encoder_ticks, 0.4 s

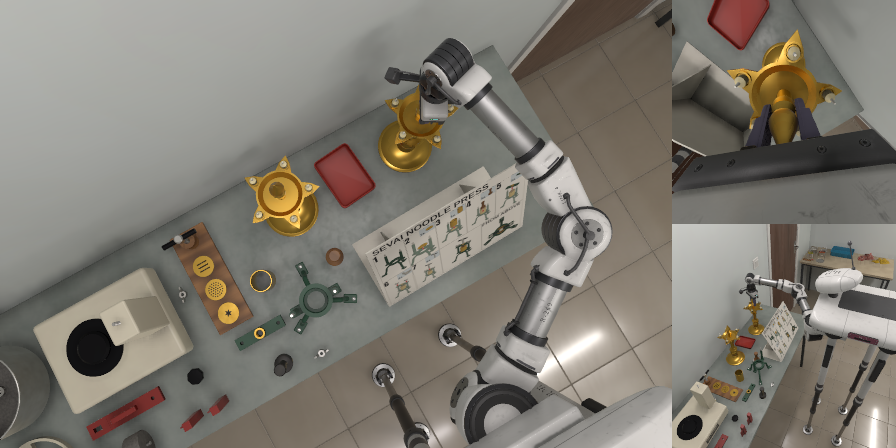R joints 59 104 -86 73 -78 99 -44, 798 -222 1070, -1 -1 -100, 86 -51 0, 31. Torso joints 666. Base. Camera 590 114 2056, 9 -5 -99, -50 -87 0
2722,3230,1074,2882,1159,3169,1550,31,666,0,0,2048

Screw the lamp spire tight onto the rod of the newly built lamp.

2718,3246,1049,2874,1181,3149,2145,21,665,0,0,2048
